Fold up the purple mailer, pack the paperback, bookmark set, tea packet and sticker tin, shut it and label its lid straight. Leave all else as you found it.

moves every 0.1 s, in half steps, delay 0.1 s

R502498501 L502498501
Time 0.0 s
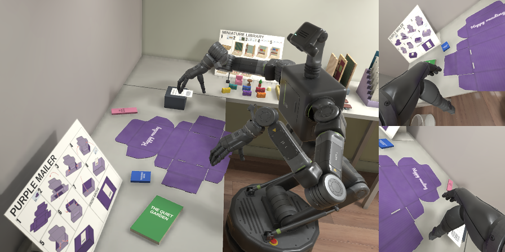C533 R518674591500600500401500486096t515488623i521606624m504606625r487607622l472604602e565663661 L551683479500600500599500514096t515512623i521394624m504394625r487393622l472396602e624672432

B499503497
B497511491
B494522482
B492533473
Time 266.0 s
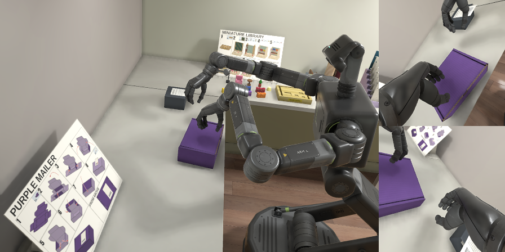C533 R525684588491599487412486455020t515530623i520566625m504566625r488567622l473569610e621660638 L537681526507600496578493438042t515482624i521425626m504424625r488424622l473422609e573658439

R524494558499526528500t500495501i501502500m500501500 L464484447506536505500
R522494557499526528500 L465484448503536505500
R525494556498526527500i500503501 L465484448503538505500
R525494556498526527500 L467486450503536505500
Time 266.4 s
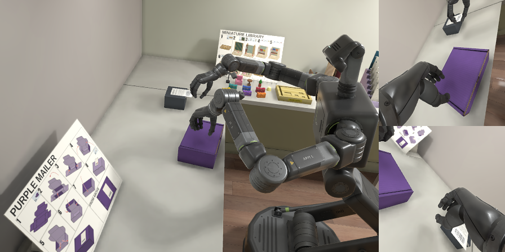C533 R528683600469595490410467473023t515529624i521566625m504567625r488567622l473569610e636663647 L530678515503600498559497420042t515482624i521425626m504424625r488424622l473422609e576659431

R523496555498526527500 L472488457505530504500
R522496557499526528500 L481490473503520503500
R522496557499526528500
R522496557499526528500 L501498498
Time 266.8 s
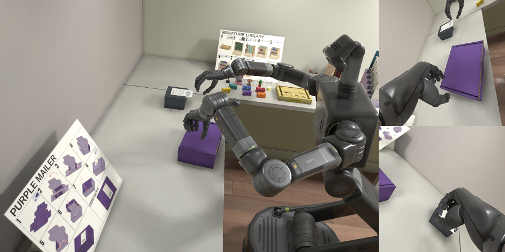C533 R532682612450586496414449490024t515527624i521566625m504567625r488567622l473569610e649667652 L524677508500600501544501410042t515482624i521425626m504424625r488424622l473422609e577659429

R523496555498526527500
R522494551498526527500
R519494546499524526500
R512496529500514516500e521512500
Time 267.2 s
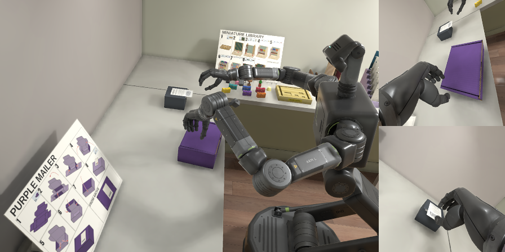C533 R536681624434575505425434506024t515527624i521566625m504567625r488567622l473569610e658673653 L524676508500600501544500410042t515482624i521425626m504424625r488424622l473422609e577659429

hold
hold
R501498498
hold
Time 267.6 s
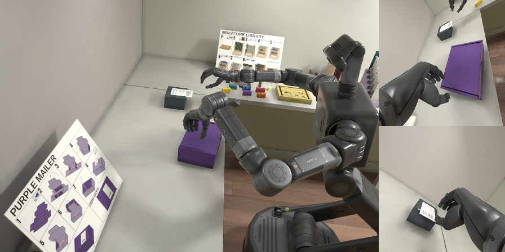C533 R537681627431572508428431509024t515527624i521566625m504567625r488567622l473569610e659673653 L524677508500600500544500410042t515482624i521425626m504424625r488424622l473422609e577659429

R500506500502502507500
R497526500507506519500
R496544499510508528500
R494550498511508533500
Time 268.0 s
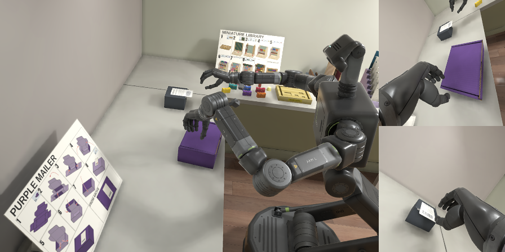C533 R536684627426566512435425508024t515527624i521566625m504567625r488567622l473569610e660681650 L524677508500600501544500410042t515482624i521425626m504424625r488424622l473422609e577659429

R493550499511508536500
R490548499511508536500e505622422
R483542501509506526500e493600422
R470530503507504514500e476562442
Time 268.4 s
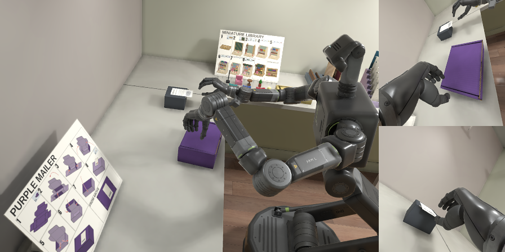C533 R533694627413545520455411506024t515527624i521566625m504567625r488567622l473569610e661704636 L524677508500600500544500410042t515482624i521425626m504424625r488424622l473422609e577659429

R462514504
R460506503
R463502502
R465502504
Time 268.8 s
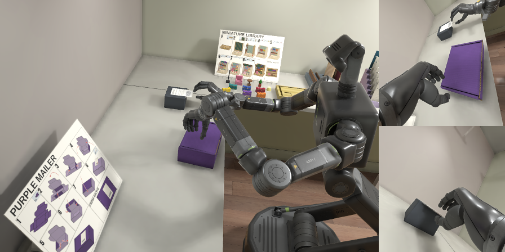C533 R525697628412542522458409504024t515527624i521566625m504567625r488567622l473569610e654708630 L524677508500600501544500410042t515482624i521425626m504424625r488424622l473422609e577659429

R475502502
R489498501
hold
R503496500
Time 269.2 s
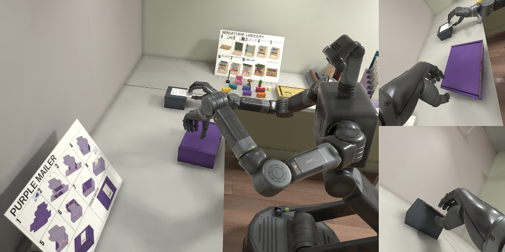C533 R521698629412542522458409504024t515527624i521566625m504567625r488567622l473569610e651709628 L524677508500600501544500410042t515482624i521425626m504424625r488424622l473422609e577659429

R501498498
Rt500503500i500497500m500498500r500497500l500497500
R500498500t500505500i500495500m500496500r500495500l500494500
R499496502i500495500m500496500
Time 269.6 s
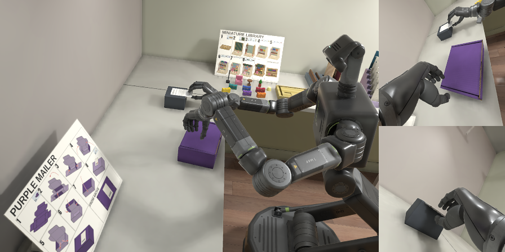C533 R521698629412542522458409504020t515529624i521564626m504565625r488565622l473566610e651709628 L524677508500600501544500410042t515482624i521425626m504424625r488424622l473422609e577659429

Rt500504500i500494500m500495500r500495500l500494500
Rt500503500i500494500m500495500r500495500l500494500
R501498498t499503500i500494500m500495500r500495500l500494500
Rt499504500i500494500m500495500r500495500l500494500
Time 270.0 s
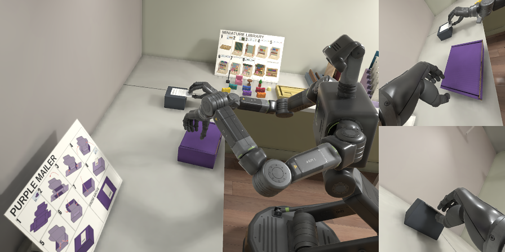C533 R520698629412542522458409504009t515534624i521557626m504559625r488559622l473559610e650709628 L524677508500600501544500410042t515482624i521425626m504424625r488424622l473422609e577659429

Rt500504500i500494500m500495500r500495500l500494500
Rt500504500m500495500r500495500
Rt500504500i500498499m500495500r500495500
R503496500t500502499i500496498m500500499r500494500l500496499
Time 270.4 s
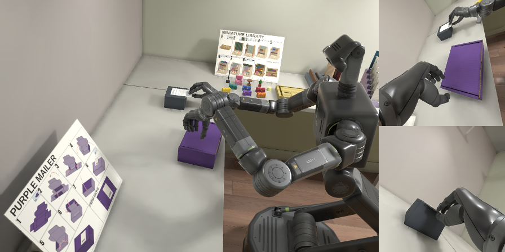C533 R520698629412542522458409504001t515537625i521553626m504553625r488552622l473553610e650709628 L524677508500600501544500410042t515482624i521425626m504424625r488424622l473422609e577659429

R506488500t501507498i500494498m500501499r500495500
R513478498t501509496i499492497m500500498
R524468497t501509497m500499500r500498499l500499500
R535458496i499492497m500498500r500497498
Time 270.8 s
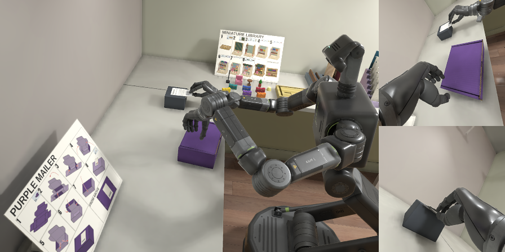C533 R522694629412542522458409504000t515540623i520551625m504553624r488549622l472550609e652706631 L524677508500600501544500410042t515482624i521425626m504424625r488424622l473422609e577659429

R539454495i500493498l500499500
R543450493i500494498r500499500
R543448490m500498499e527456542
R539442486
